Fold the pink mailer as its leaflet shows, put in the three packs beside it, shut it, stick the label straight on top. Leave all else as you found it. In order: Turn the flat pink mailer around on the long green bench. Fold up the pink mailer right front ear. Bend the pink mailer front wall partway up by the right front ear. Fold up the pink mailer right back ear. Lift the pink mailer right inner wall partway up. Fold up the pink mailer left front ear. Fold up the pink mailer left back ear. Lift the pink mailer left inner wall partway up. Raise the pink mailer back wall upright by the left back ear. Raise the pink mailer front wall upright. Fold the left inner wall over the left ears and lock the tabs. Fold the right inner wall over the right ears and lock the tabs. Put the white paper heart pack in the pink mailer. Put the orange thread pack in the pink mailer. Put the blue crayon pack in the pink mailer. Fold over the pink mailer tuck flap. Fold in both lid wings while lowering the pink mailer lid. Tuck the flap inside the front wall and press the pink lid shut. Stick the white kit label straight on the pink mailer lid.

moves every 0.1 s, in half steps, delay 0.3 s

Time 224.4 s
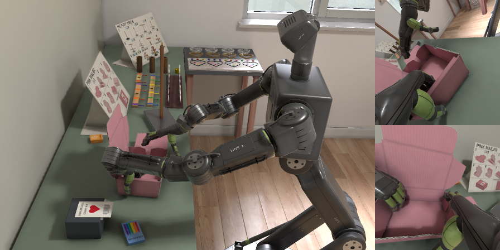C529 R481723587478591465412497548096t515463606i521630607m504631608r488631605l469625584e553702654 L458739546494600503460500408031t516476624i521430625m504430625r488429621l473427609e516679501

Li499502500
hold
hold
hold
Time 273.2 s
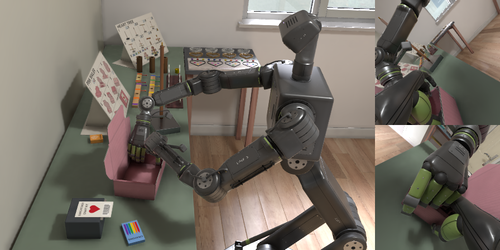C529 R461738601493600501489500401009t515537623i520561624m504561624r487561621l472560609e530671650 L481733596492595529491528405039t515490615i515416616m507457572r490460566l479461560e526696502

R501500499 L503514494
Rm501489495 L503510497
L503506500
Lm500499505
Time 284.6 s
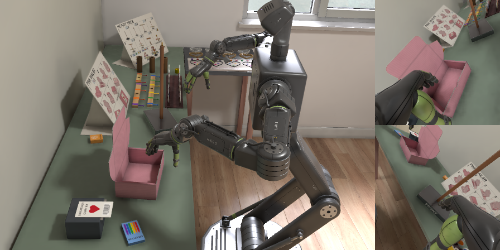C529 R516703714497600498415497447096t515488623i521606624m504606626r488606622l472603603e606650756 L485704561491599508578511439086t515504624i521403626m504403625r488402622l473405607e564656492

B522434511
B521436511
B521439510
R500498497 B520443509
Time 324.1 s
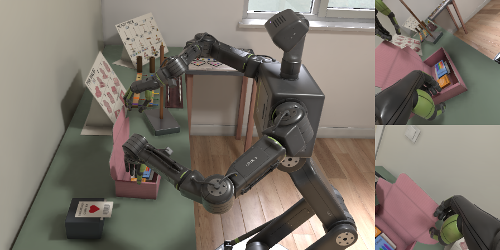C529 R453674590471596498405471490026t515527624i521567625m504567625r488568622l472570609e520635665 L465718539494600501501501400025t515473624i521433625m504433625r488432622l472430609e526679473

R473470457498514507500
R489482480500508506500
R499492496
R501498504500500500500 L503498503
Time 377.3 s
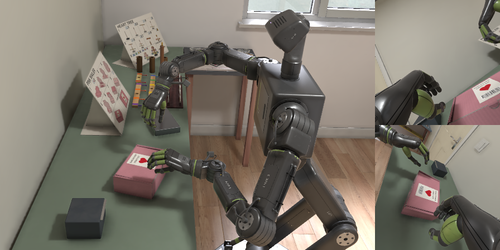C529 R475705612501600500447500415030t515525624i521570626m504570625r488570622l473572609e538653687 L479711547420558516557582489023t515472625i521434625m504434626r488435621l472432609e556701463

R506526418500484500500
R504526419499484501500
R504526422499486501500
R504526428499488501500
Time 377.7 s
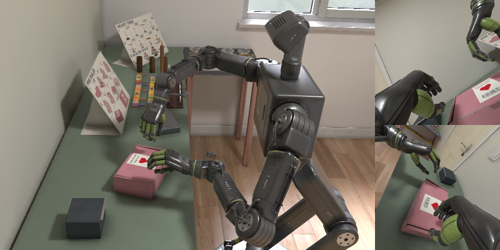C529 R476711594501600501458501409030t515525624i521570626m504570625r488570622l473572609e527655677 L479711547420558516557582489023t515472625i521434625m504434626r488435621l472432609e556701463

R502532446500492500500
R498538466500496500500
R498536483e494514481
R500530494
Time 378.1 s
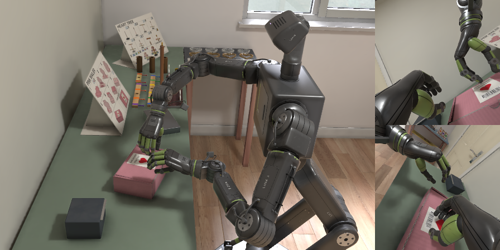C529 R476718579500600500466501406030t515525624i521570626m504570625r488570622l473572609e520660666 L479712546420558516557582489023t515472625i521434625m504434626r488435621l472432609e556701463

R501520499
R503516500
R503512503
Rm500501501
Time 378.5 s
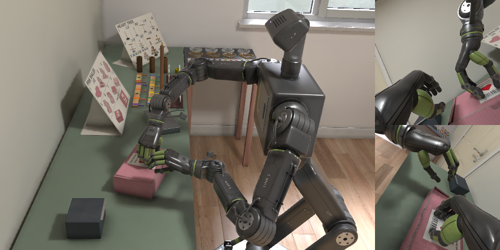C529 R475724576500600500467500406030t515524624i521569625m504569625r488570622l473572609e519662663 L479712547420558516557582489023t515472625i521434625m504434626r488435621l472432609e557700463

hold
hold
hold
R504500504 L502496496t500512500i500488501m500488500r500488500l500488500
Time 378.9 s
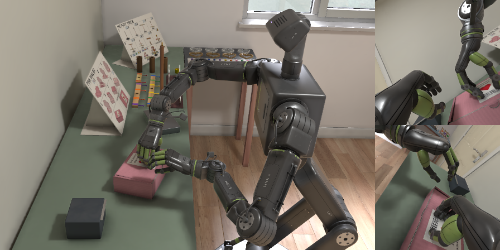C529 R475724576500600500467500406030t515524624i521568625m504568625r488570622l473572609e518663663 L479712547420558516557582489023t515472625i521434625m504434626r488435621l472432609e557700463

R504488504t499500501i500503501m500503502r500501500l500501500 L502492490m500487500
R504468510 L503488483i500490500r500489500l500489500
R507452516500502500500t500497500i500503500m500503500r500503500l500503500 L506484480
R512454530500506500500i500501499m500501499r500502500 L506482478
R515464546500510500500t500496500i500502500m500502499r500503500l500503500 L505484479i500499500
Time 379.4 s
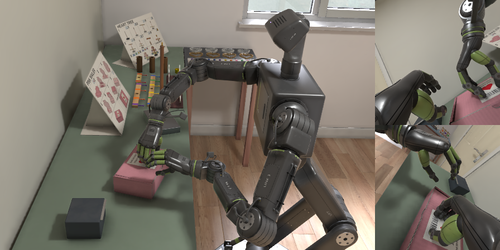C529 R475721577500600500467500406032t515524625i521571626m504571626r488570622l473572609e519661664 L479710544420558516557582489045t514483625i521423626m504422626r488423621l472421609e557699461

R521468563500512500500i500502500e534478553 L503486480
R524464576500512500500t500497500i500504500m500503500r500503500l500503500e545476562 L503484480
R525460583500514500500m500503500e552474564 L504484477
R525458583500516500500t500496500i500504500m500504500r500504500l500504500 L504484477
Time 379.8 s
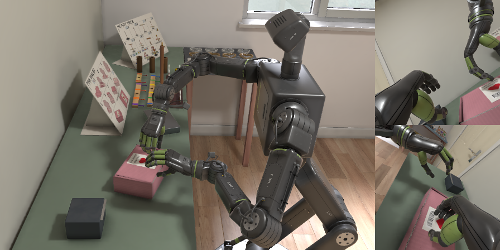C529 R478713586500600500461500408038t515520625i521573626m504573625r488574622l473576609e524657673 L480708540420558516557582489047t514484624i521422625m504421626r488422621l472419609e559695457

R527460582500516500500i500502500 L505484479
R526460580500514500500t500497500i500502500m500503500r500503500l500503500 L503484480
R522468567501512499500 L502490482
R515474549501508499500i500501500m500501500 L502492487
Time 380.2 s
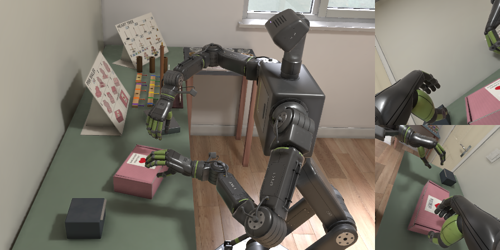C529 R484704604499600500451500413045t515517625i521577626m504577626r488577622l473579609e537652687 L480704535420558516557582489048t514484624i521422626m504421626r488422621l472419609e561691453

R508486523 L502494493
R503494506
L501498499
hold
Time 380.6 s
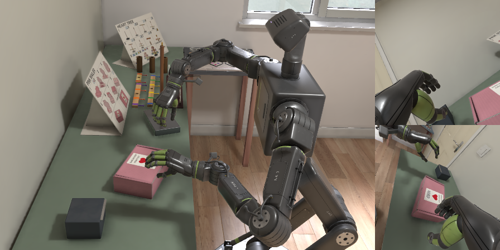C529 R487699614500600500445500416048t515516625i521578625m504579626r487579622l473581609e546650693 L481703532420558516557582489048t514484624i521422626m504421626r488422621l472419609e563688451

hold
R503498500
hold
hold
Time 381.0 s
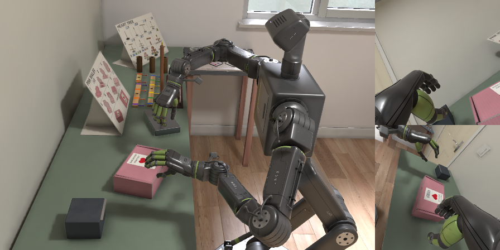C529 R487699614500600500445500416048t515516625i521578625m504579626r487579622l473581609e546650693 L480703532420558516557582489048t514484624i521422626m504421626r488422621l472419609e563688451

hold
hold
hold
hold
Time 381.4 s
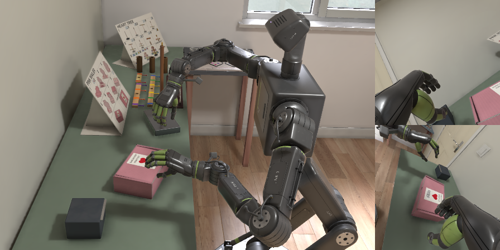C529 R487699614500600500445500416048t515516625i521578625m504579626r487579622l473581609e546650693 L481703532420558516557582489048t514484624i521422626m504421626r488422621l472419609e563688451

hold
hold
hold
hold
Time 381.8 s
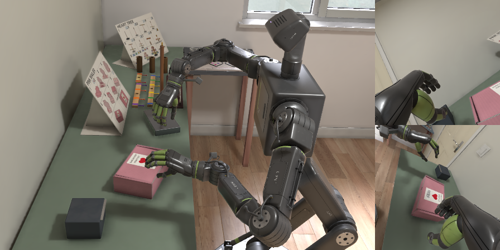C529 R487699614500600500445500416048t515516625i521578625m504579626r487579622l473581609e546650693 L481703532420558516557582489048t514484624i521422626m504421626r488422621l472419609e563688451

done
